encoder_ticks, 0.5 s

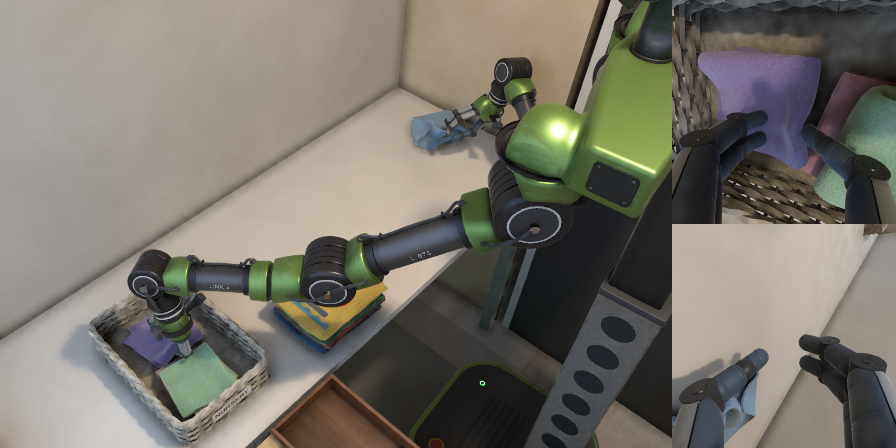R joints 34 8 113 12 -112 -84, 510 -349 948, 51 60 -62, 27 57 78, 30, tips 0 -24 146, 12 23 147, -12 22 147. L joints 35 50 39 -13 -105 -40, 627 596 878, 34 -2 -94, -94 6 -34, 33, tips 0 25 145, 12 -24 147, -12 -24 147. Torso joints 622. Base. Camera -140 978 2050, 44 -54 -72, -77 -64 1
2430,2134,3336,2189,770,1088,30,0,-24,146,12,23,147,-12,22,147,2446,2622,2490,1900,856,1587,33,0,25,145,12,-24,147,-12,-24,147,622,0,0,2048

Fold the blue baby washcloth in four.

2430,2134,3336,2189,770,1088,30,0,-24,146,12,23,147,-12,22,147,2452,2590,2577,1914,824,1574,33,0,26,145,12,-24,147,-12,-25,147,622,0,0,2048
